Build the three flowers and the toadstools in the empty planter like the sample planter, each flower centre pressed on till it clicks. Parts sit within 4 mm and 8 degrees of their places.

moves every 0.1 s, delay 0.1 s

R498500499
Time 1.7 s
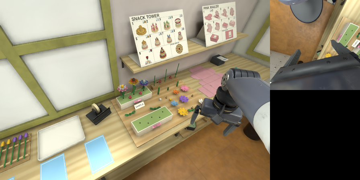C542 R572621321500600500409500541110e546534243 E525542

B500499503
B503495509
B509489518
B515482526
B522475534
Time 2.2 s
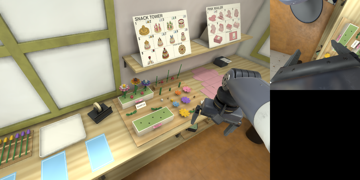C542 R573620321500600500409500541110e549534244 E525542

B528468542
B533463550
R502500500 B537459556
B540456561
B543454566
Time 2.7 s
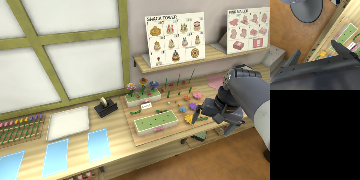C542 R574621322500600500409500541110e547534245 E525542

B546452570
B547450572
B548448574
B548449574
B549449575
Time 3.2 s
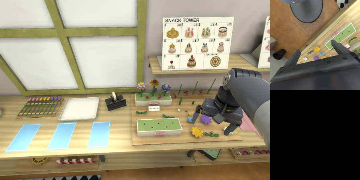C542 R574621322500600499409500541110e549534246 E525542

B547450572
B545451569
B542454566
B539458561
B535462554
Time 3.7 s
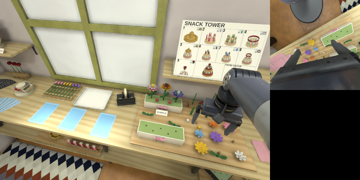C542 R574621322500600499409500541110e547534245 E525542

B530466548
B526471542
B521476533
B515482524
B510488517
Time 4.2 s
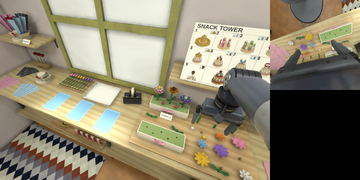C542 R574621322500600499409500541110e549534246 E525542

hold
hold
hold
hold
hold
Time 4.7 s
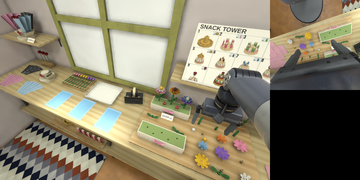C542 R574621322500600499409500541110e550534246 E525542

hold
R500504499e500504500
R500510499e500511500
R501516500e500517500
R501520500e500520501
R500525500e501520502
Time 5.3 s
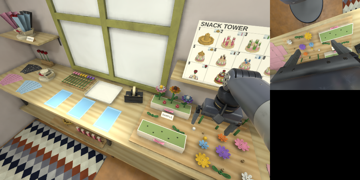C542 R574621322500600499409500541110e550534246 E525542

R500525499e500520502
R500522499e500520500
R501519499e500520500
R500518500e500520500
R500519500e500521500
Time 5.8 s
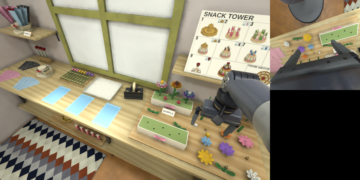C542 R574623322500600499409500541110e550535246 E525542

R500520499e500521500
R501521499e500521500
R501521500e500521500
R500520500e500521500
R500520499e500521500
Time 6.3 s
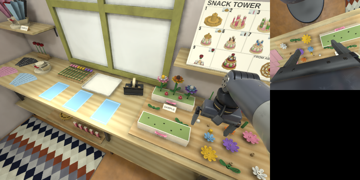C542 R574622322500600499409500541110e550534246 E525542

R500520499e500520500
R501520499e500520500
R501519500e500520500
R500519500e500520500
R500516500e500520499
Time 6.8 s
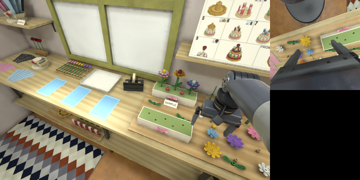C542 R574622322500600499409500541110e550534246 E525542

R500511499e499518498
R500505499e499510498
hold
R501500500
hold
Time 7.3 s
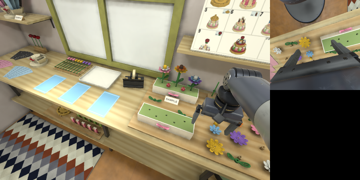C542 R574620322500600499409500541110e550534245 E525542

hold
E499500
E486500
E458499
E424498
E396498
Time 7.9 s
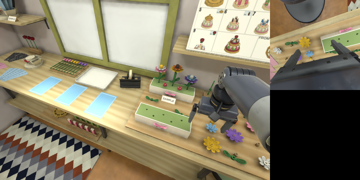C542 R569621326500600499407500536110e549534248 E522542

E385498
E393498
E418498
hold
hold
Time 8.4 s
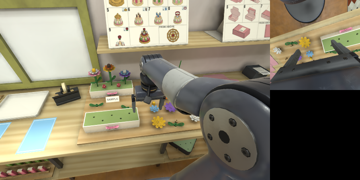C542 R509621347500600499402500482110e532534271 E490541

hold
hold
hold
hold
hold
R497497507500500500460
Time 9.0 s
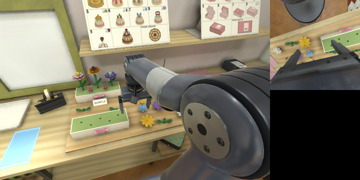C541 R500621347500600499403500475110e529534273 E486541

R493494515501499500460
R488491525502498501460
R484488534503498501460
R481487539503498501460
R480485541503498501460
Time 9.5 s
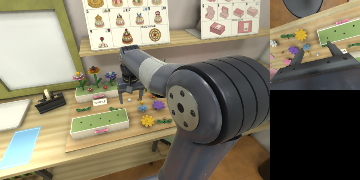C541 R494617360499600502404500473078e526535281 E486541

R480485542503497501460
R481486540503497501460
R484488533503498501466
R488490527
R492493519502499501500
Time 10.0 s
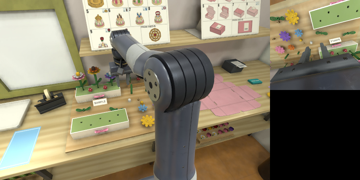C542 R484609380498600507405500469033e519539297 E486541

R494495513
R496496508
R498498505
R499498502
hold
